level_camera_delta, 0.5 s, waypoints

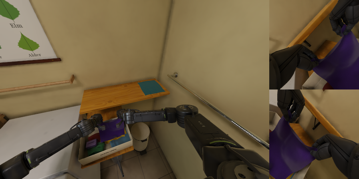R -113 582 436, -13 97 20, -56 -24 79, 0, tips 14 39 102, 19 48 105, 4 43 106, -10 40 102, -23 42 92. L -247 573 393, -2 97 23, 9 23 -97, 0, tips 14 -38 103, 20 -46 106, 4 -43 104, -10 -39 101, -23 -42 92. Base. Head -20 35. Camera 751, 0 58 81, 100 0 0

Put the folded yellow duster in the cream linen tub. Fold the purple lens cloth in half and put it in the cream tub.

R493540517500500500500t501513493i499491496m500493497r500501500l500500500 L494540515501500500500t501484492i497514494m499501498r500501499 B500500500
